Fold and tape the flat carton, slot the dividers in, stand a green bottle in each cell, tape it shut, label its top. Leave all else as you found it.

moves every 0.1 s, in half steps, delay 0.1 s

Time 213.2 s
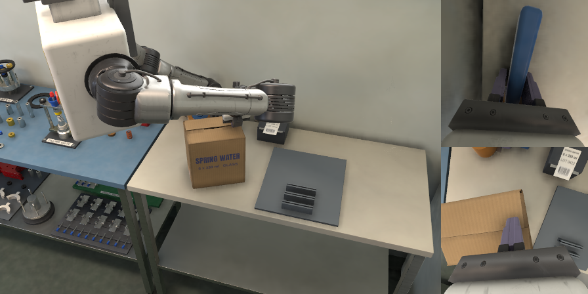C541 R505734553493588546599500516000e530651465 L495791627525597492470500405025e422699604

hold
hold
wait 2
R500508500 L498470500
R500510500 L496440498496496498500
L492424493485488485500
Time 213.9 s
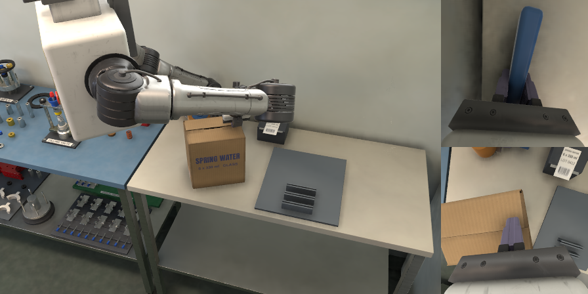C541 R506734553493588546599500516000e530651465 L495789627525596492470500405022e420699605

L491422483474482470500
L488422479469480464500
L488422479467478461500
L488422479465478461500
L486422477465478463500
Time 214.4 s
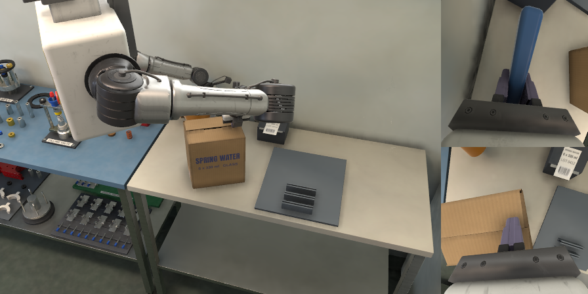C541 R506734553493588546599500516000e530651465 L492769622553582478485484402022e397696612

L482424471467478463500
L475426464469482464500
L465432453472502468500
L460436441478522472500
L455440428482534473500
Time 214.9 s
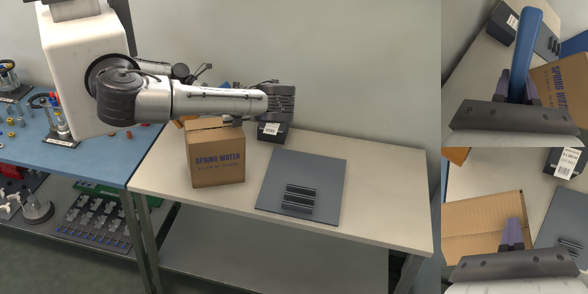C541 R506734553493588546599500516000e530651465 L486749612579551467488460409022e375697607

L450444420482538473500
L444446418482538475500
L442446415484536475500e464502475
L442446415484536473500e468500478
L442448415482538473500
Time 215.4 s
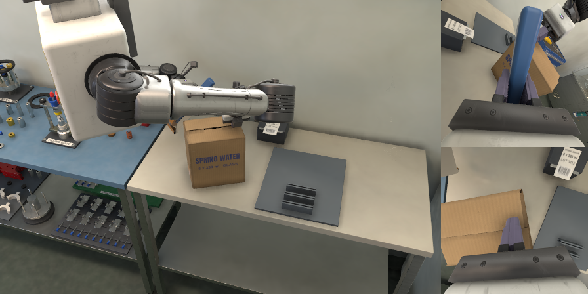C541 R506734553493588546599500516000e530651465 L472734591573523436449455426022e363699598

L442448415482538475500
L440448415484538475500
L438446415484540475500
L438446417484540475500e485500489
L438448417484538475500e489500489
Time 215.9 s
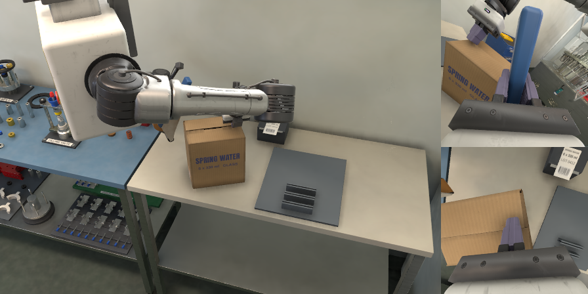C541 R506734553493588546599500516000e530651465 L455718565545493411415465460022e356700591

L440450419484536475500e491504485
L452448422488532471500e497510482
L467446425493524465500e506516476
L491444429499510458500
L513448439505498454500
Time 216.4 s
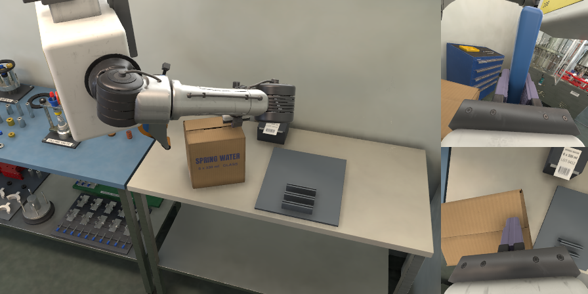C541 R506734553493588546599500516000e530651465 L443705546517475405402487486022e354701587

L515466463504496470500
hold
hold
hold
hold
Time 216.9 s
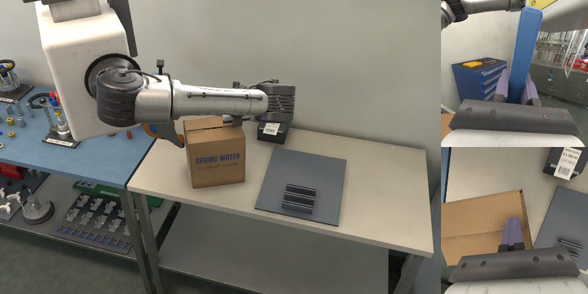C541 R506734553493588546599500516000e530651465 L445697537512474404402509485022e357706581

hold
L516504503
L532506504
L524502502
L510496503
L508482503503500492500
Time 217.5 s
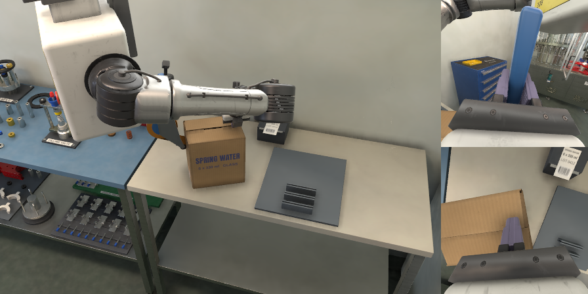C541 R506734553493588546599499516000e530651465 L449699538513474404401505485022e361707582

L512466503502500496500
L518456505500498500500
L524454506500500502500
L530456504500500506500
L534458507499500508500
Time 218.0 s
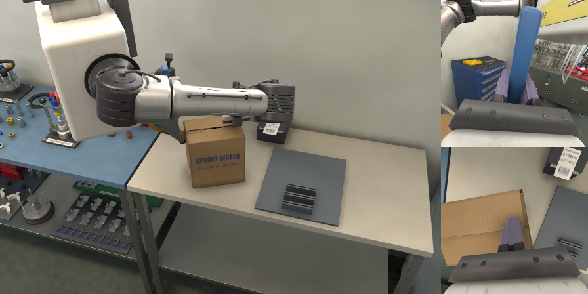C541 R506734553493588546599499516000e530651465 L453689538515474405401497485022e365707586

L540466507499500510500
L544474507499500512500
L545484509499500514500
L551492510497498516500
L569498511497498518500e563508517
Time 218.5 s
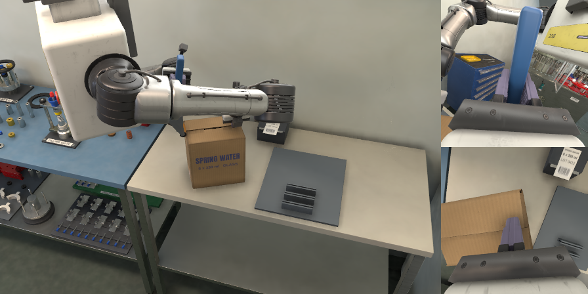C541 R506735553493588546599499516000e530651465 L463683540520475405403478486022e375708591

L589502513499500518500
L597506515499498512500
L595508515499498510500
L585514512499500518500
R496504496504500502500 L575514512499498516500
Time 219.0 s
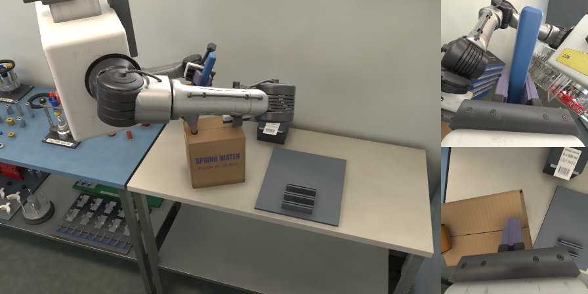C541 R506735553493588546599499516000e530651465 L484684543524477406409460487022e393710594

R486492475516502503500 L546510507499498508500
R471478452528502506500 L516506501
R465482435532500506500 L500506498
R467496437530500504500
R475510454518500503500
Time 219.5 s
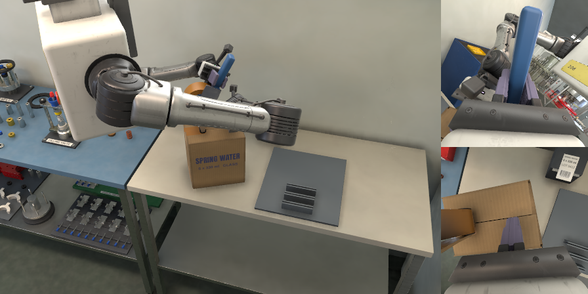C541 R501731544490579560599500515000e531658448 L495685545527478406413452487022e402710594

R488516475 L504506500500500500500
R496518494502500500500 L536512507499500508500
R498520498 L569520511497500516500
L591524513497500520500e576490498
L597530513498498522500e584484498
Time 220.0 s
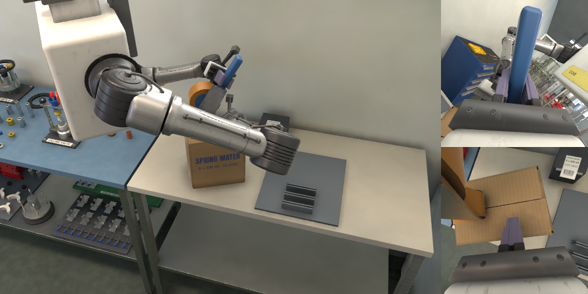C541 R498734538489573567599500515000e528666437 L503687546528478407417445488022e409709594

L601532516498498522500
L601534514498500522500
L599534513499500518500
L595534513499498516500
L585530512499498512500
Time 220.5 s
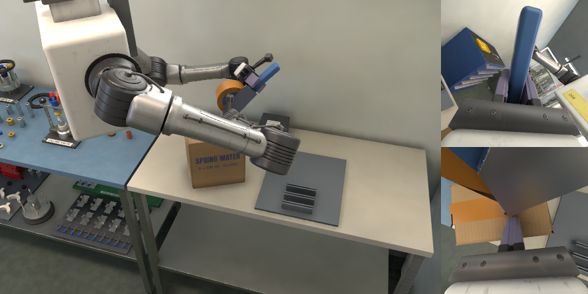C541 R498734538489573567599500515000e528666437 L530694550533482407434425491022e433703592

L573524509500498506500
L560516506502498502500
L546512505502500498500
L532510504500500498500
L520508503
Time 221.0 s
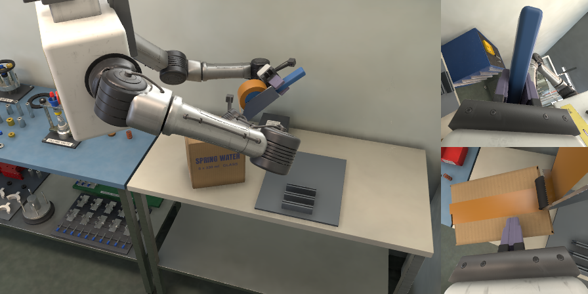C541 R498734538489573567599500515000e528666437 L550698553535485407444417492022e454693585

L506508500
L498508500
L496520500500500504500
L496536500
L492546497
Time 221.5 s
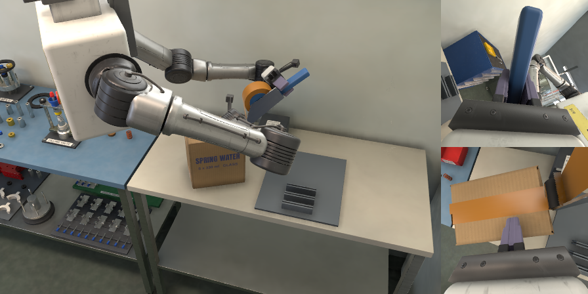C541 R498734538489573567599500515000e528666437 L552702554535485408441420491022e457692583

L496544498
L496544500
L494538500499500508500
L484514497500500496500
L472488496501500484500e467522518
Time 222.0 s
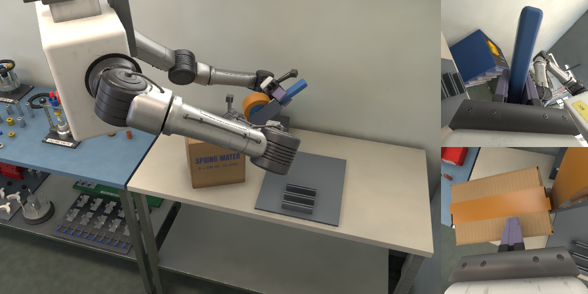C541 R498734538489573567599500515000e528666437 L551712554535484408439421490022e459692580

L458472495504500474500e446534526
L452468494504502470500e442536522
L466478495501502482500e465522511
hold
L498498500500500504500
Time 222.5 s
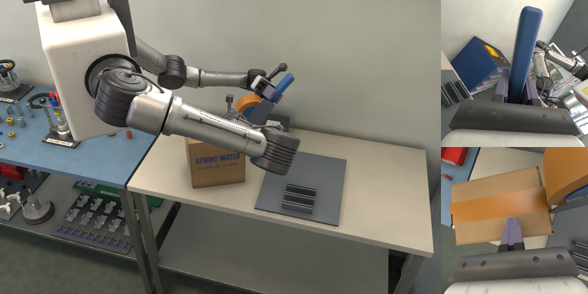C541 R498734538489573567599500515000e528666437 L542706552531480407423438488022e449698584

hold
hold
R503488480 L520472507500502504500
R509464465500504502540 L537442515504506506500
R524462470509518511540 L529420514520516507500
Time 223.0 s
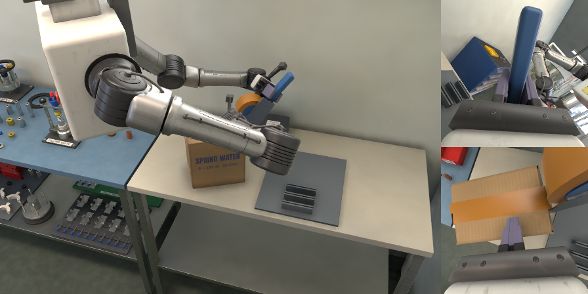C541 R497733537489574567599501515000e528665436 L543704553531480407424437488022e450697584

R532482480518532521540 L501420514535524509500
R529498484522540526540 L476444522539522509500
R535504485524542526540 L468476530535514509500
R539506485524542526535 L457516541528500506500e456492557
R539506485524542526500 L450548552522488502500e428512557
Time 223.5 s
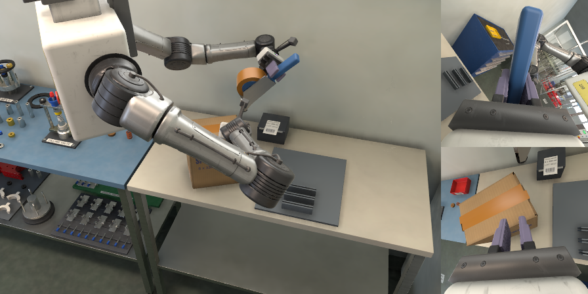C541 R505728530498561579598518488024e520675417 L543688558516510402426435482022e454685597

R537506485524542526500 L442570558520482501500
R539506483524542526500 L442574558520482501500
R541504487524542526500 L444572558520482501500
R543500491524542526500 L443572560522482502500
R544496495522540528500e438550499 L441572562522482502500
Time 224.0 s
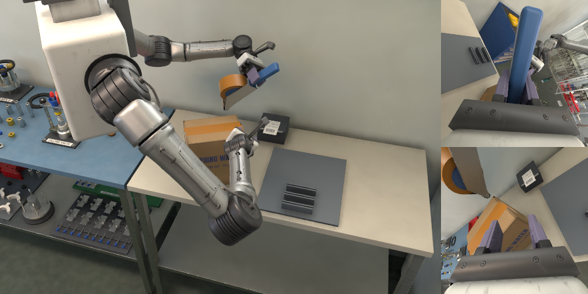C541 R517729526519544588578547460050e501693406 L528705573530529409430441459022e432690609

R548494498518538531500 L443572562520482503500
R550492502511534537500 L443572560520482503500
R550490506505530544500 L443572560522482502500
R551486510503528546500 L443572560522482502500
R553482514503528546500 L443572560520482501500e435496513
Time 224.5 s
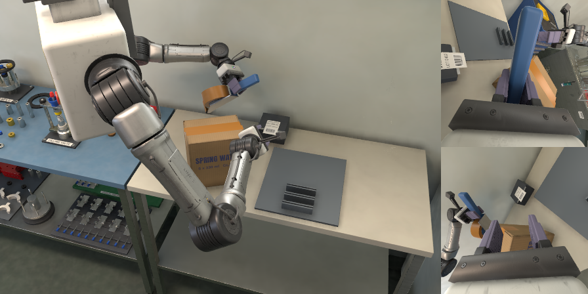C541 R529727525534543584541574446050e493701408 L512726590545546423440452436022e411692615

R553480516503526546500 L447574560520482501500e443496508
R555480518502526548500 L455576561522482504500e456498503
R555478518503526546500 L465580560529486512500e477494506
R555478518501526546500 L471584560536488523500e499490510
R553480520501526546500 L482586559540490531500e521490508
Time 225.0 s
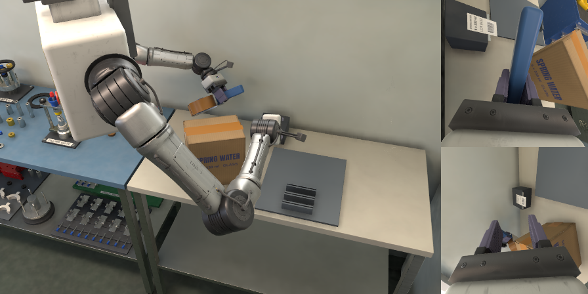C541 R544722530532556576490582444050e500699419 L498747606554562443452467419022e397692617

R551480518503526544500 L490590559542490535500e540494503
R531488510502516526500 L496592558544490535500e552500496
R510494503499504508500 L496592556544490535500e561506486
L496586548538492531500e566512477
L497580540532492526500e564516469
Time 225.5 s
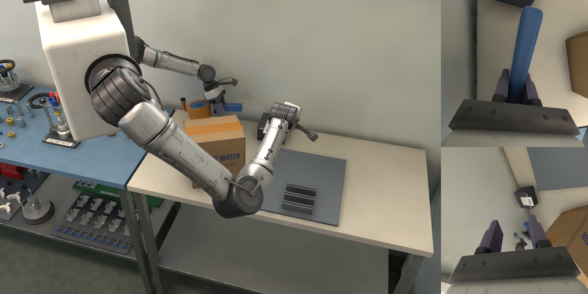C541 R554718533526565572457574449050e506696428 L495772622535591477466489406022e408692616

L498570524521494518500e557518464
L499556508507498509500
L500538502
L502522500500500500528
L500510502
